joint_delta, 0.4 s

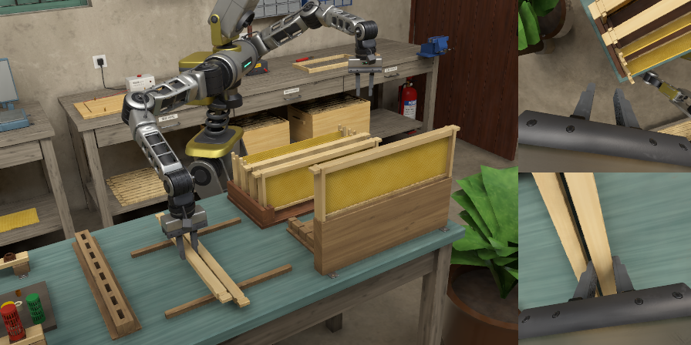R joints 91 113 -119 76 -83 63 5, 138 -681 55, 0 0 -100, -70 -72 0, 25. L joints 119 3 -122 60 -50 82 141, 525 24 302, 0 1 -100, -100 -9 0, 30. Torso joints 450. Base. Camera 682 -1690 801, -28 86 -42, 96 28 -6

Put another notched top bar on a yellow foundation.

R467575648724420612538490 L500500497501502497500500 T502 B500500500
